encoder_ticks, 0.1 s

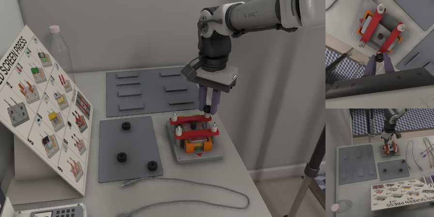R joints -75 107 107 136 90 67 -121, 564 63 831, 0 0 -100, 89 -46 0, 21. Torso joints 623. Base. Camera 619 706 1268, 8 -82 -57, -100 -10 0
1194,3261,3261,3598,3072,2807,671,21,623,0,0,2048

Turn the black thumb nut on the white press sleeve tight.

1194,3261,3261,3599,3072,2807,685,11,623,0,0,2048
